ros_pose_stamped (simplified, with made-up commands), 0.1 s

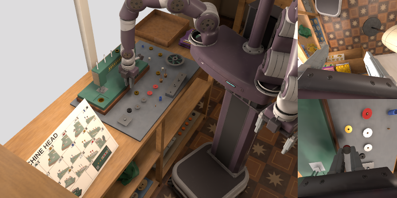R 339 -401 116, 0 -1 -100, -34 94 -1, 19. L 294 359 432, 0 0 -100, 0 100 0, 94. Base. Camera 946 574 1230, -41 -54 -73, -79 61 -1
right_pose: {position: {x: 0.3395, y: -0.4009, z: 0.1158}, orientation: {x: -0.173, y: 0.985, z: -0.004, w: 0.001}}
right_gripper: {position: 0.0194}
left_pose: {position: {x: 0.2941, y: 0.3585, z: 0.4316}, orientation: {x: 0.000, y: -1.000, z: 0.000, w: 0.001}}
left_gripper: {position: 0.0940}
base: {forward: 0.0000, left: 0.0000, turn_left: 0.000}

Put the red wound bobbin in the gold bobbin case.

right_pose: {position: {x: 0.3919, y: -0.3817, z: 0.1152}, orientation: {x: -0.174, y: 0.985, z: -0.005, w: 0.002}}
right_gripper: {position: 0.0000}
left_pose: {position: {x: 0.2942, y: 0.3588, z: 0.4316}, orientation: {x: 0.000, y: -1.000, z: 0.000, w: 0.001}}
